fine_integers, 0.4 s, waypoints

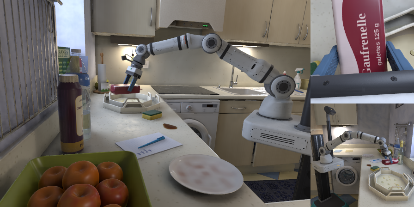R 774 349 145, 21 34 -92, 91 -41 6, 76. Camera -15 1197 320, 56 -80 -22, -81 -58 4
77432,34894,14460,-24358,-16003,-5517,7556

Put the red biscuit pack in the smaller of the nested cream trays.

84855,21443,13352,-27024,-12195,-5980,6989
